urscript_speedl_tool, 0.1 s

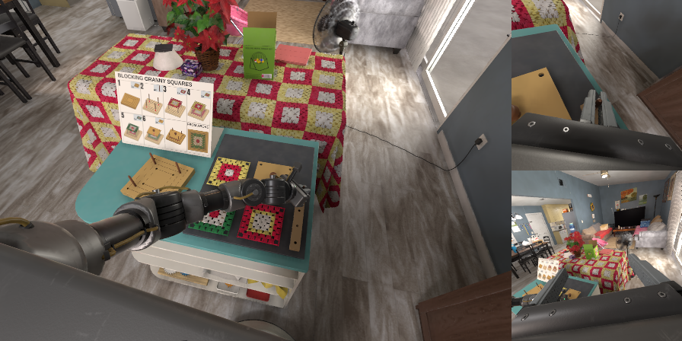R 520 182 210, -25 7 97, 96 -6 26, 110. L 177 724 481, 61 64 46, 59 0 -81, 7. Base. Camera 1584, 0 79 62, 100 0 0

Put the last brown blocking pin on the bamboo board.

speedl(in_tool([0.000, 0.000, 0.000, 0.00, 0.00, 0.00]), a=5) # right
rq_move(0) # right
speedl(in_tool([0.047, 0.001, -0.037, 0.00, 0.00, 0.00]), a=5) # left
rq_move(255) # left
set_base([0.000, 0.000, 0.00])
